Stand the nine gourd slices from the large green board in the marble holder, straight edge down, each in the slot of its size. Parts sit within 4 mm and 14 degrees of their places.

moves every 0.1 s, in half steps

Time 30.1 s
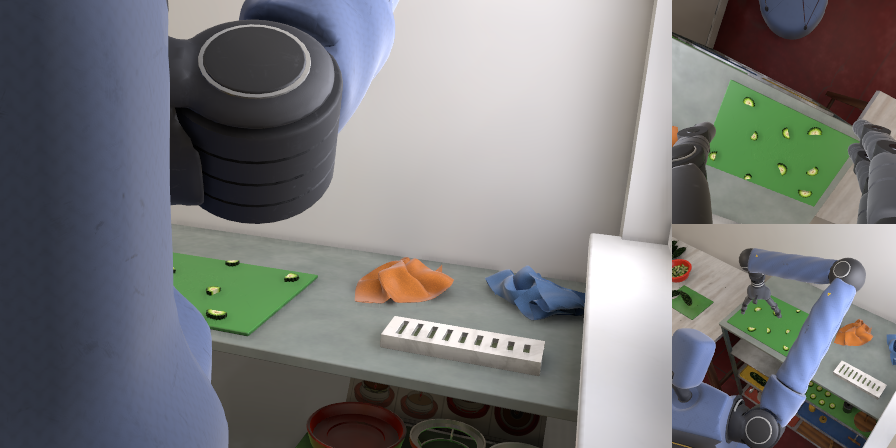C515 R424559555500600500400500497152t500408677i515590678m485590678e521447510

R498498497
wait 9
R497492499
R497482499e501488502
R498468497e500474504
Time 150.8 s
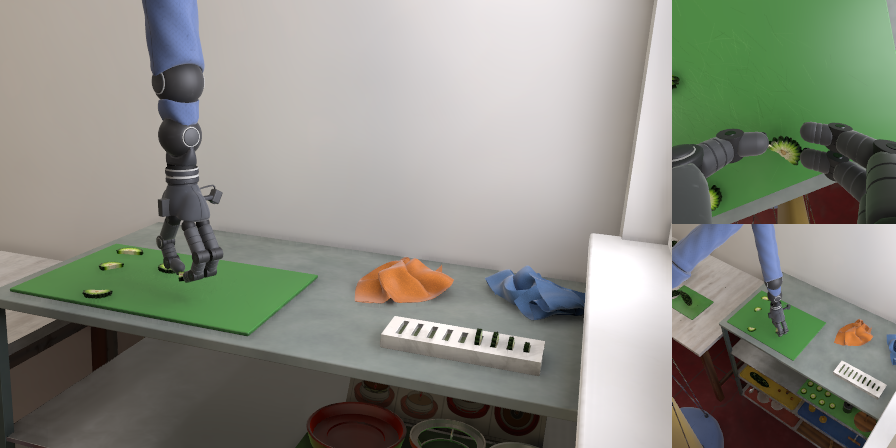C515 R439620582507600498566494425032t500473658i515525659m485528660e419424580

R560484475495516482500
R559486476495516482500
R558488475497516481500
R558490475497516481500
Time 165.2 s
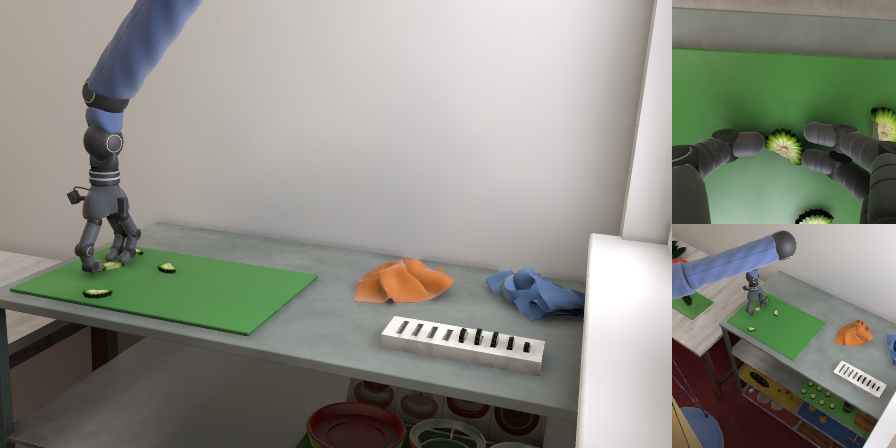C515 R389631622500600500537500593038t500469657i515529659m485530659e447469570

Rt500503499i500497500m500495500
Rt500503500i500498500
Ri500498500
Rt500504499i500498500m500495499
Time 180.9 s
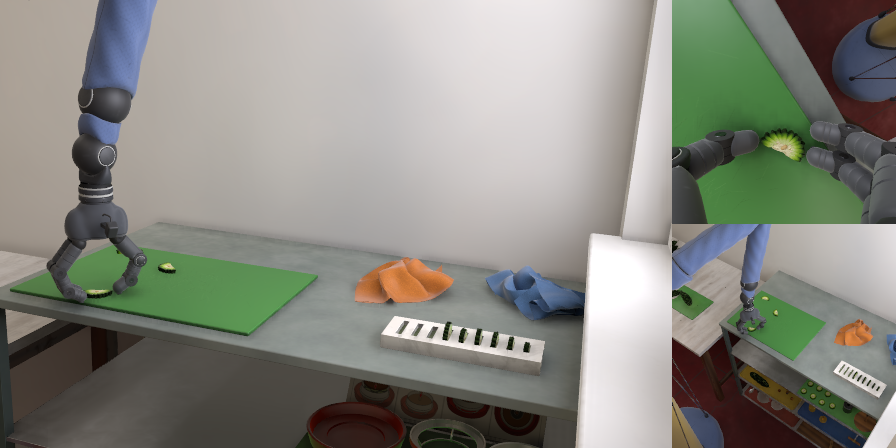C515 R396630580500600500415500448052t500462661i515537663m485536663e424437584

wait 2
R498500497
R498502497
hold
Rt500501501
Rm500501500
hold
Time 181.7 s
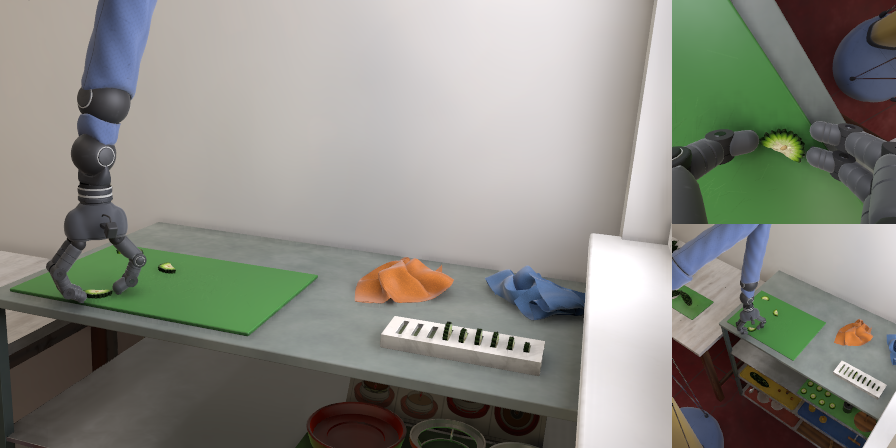C515 R396630580500600500415500448052t500462661i515536663m485536663e424437584

R499502498t500502499i500499498m500499498
R499504498501502502500i500498499m500498499
R498504497t500504499i500496499m500497499
R498502497t500505499i500496499m500496499
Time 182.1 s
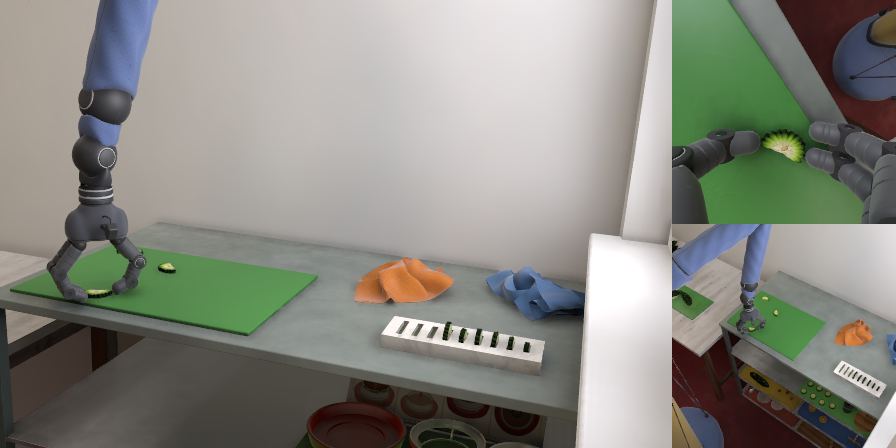C515 R396630580500600500414500448048t500464660i515535661m485535662e425438584

hold
Rt500503499
Rt500503498i500498499m500496498
Rt500505498i500496499m500494498
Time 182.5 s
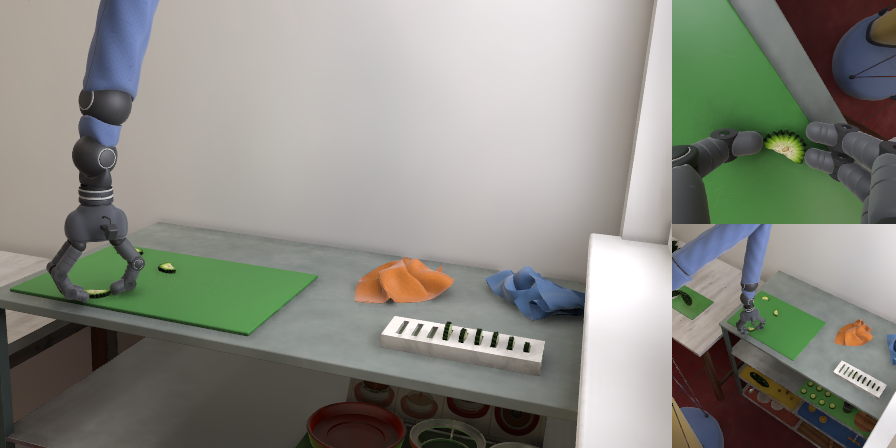C515 R396631580499600500414500448043t500467659i515531660m485533661e425438584

hold
Rt500501500i500501500m500498500
Ri500502500
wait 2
Rt500502499i500499499m500496499
hold
R501496497i500498500
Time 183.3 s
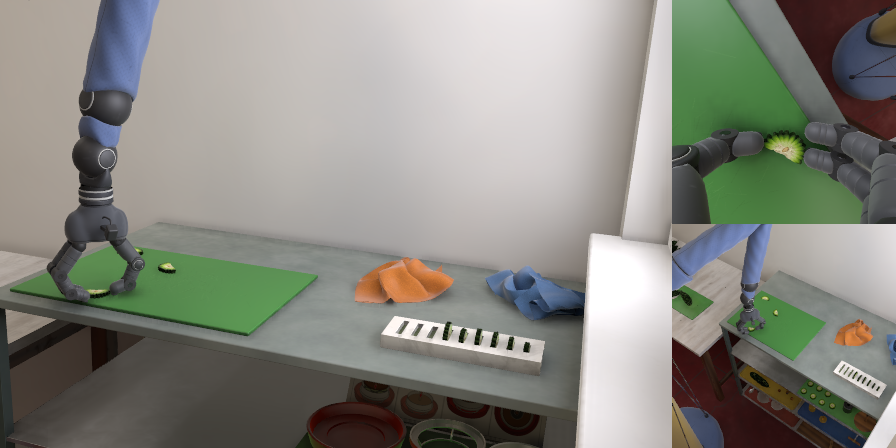C515 R396631580500600500414500448041t500468658i515530659m485532660e425438584

R501492497
R498486497
R498480497t500502499
R499482498
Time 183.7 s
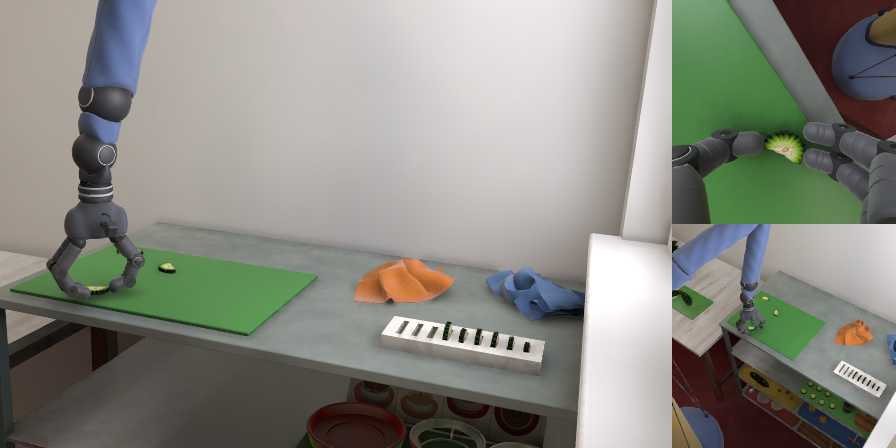C515 R396629579500600500414500448040t500468658i515529660m485532660e424436584

hold
R499496498
hold
hold
R508488505
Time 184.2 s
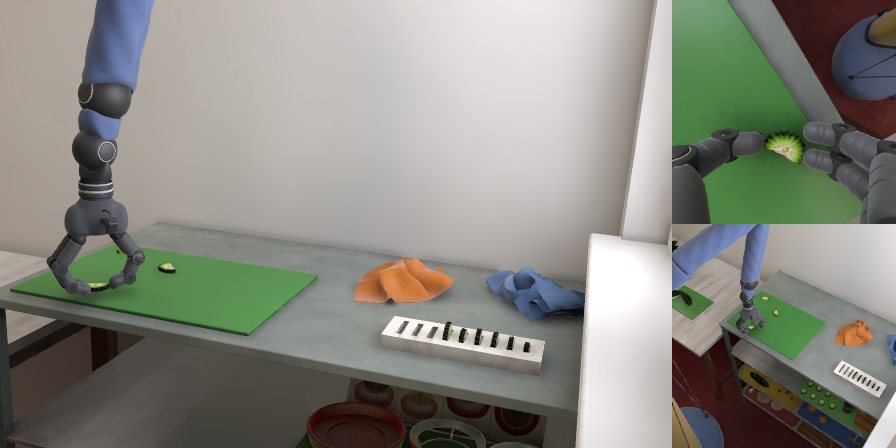C515 R396628580500600500414500448040t500468658i515529660m485532660e424434583

R518480512
R538474514500498500500e483472496
R556472509499496498500t500502500e482468495
R569474500497492495500e480472499
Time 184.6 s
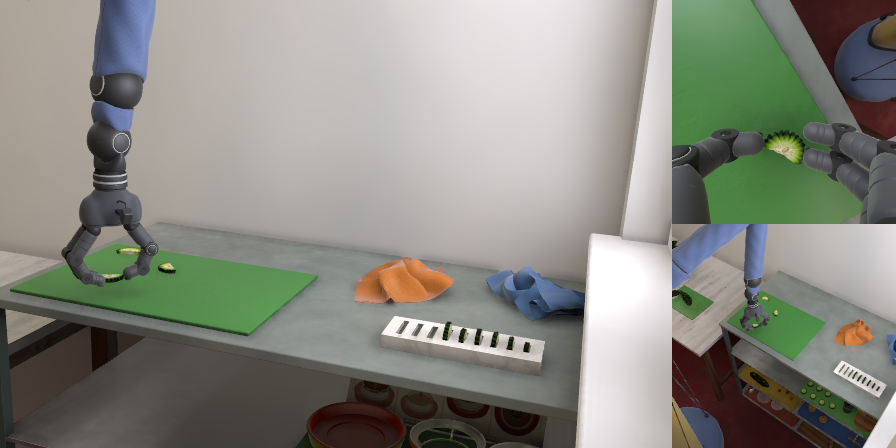C515 R404623583500600500415500447039t500468658i515529660m485532660e420428582

R572478494496490491500
R573480488494488487500
R570482486493488485500
R566486484492488484500
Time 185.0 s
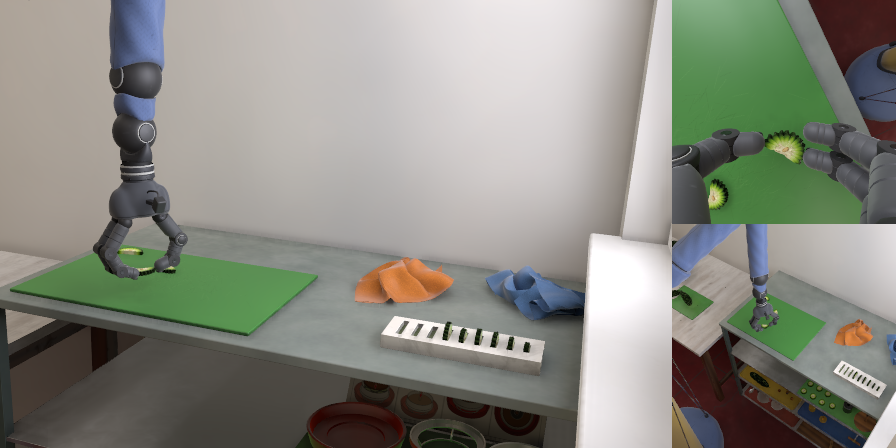C515 R419619581508600496420504440039t500468658i515529660m485532660e416423583

R564486485492488484500
R563486483492488484500e482506524
R562488482491488482500
R560490483491488482500
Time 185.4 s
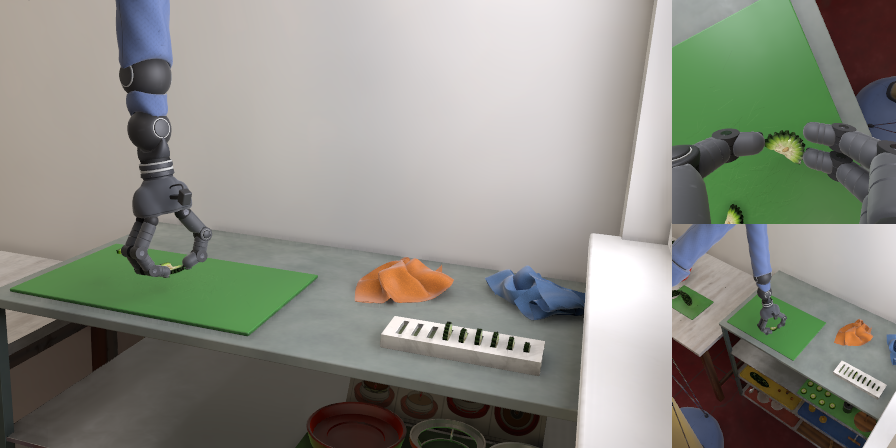C515 R433617578520598491426509433039t500469658i515529660m485532660e411422587

R559490481489488483500
R560490478489488483500
R558492479489488483500
R561492480489488483500e489528526
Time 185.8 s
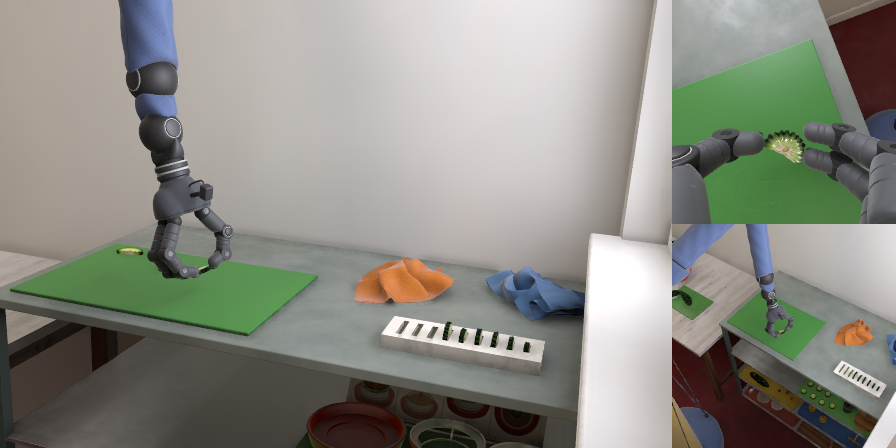C515 R447615575532594486434512426039t500469658i515529660m485532660e409425591

R558492479489488483500e490530528
R559492476488490482500e493532526
R558492479487490484500e498534523
R558494479487490484500e497538525
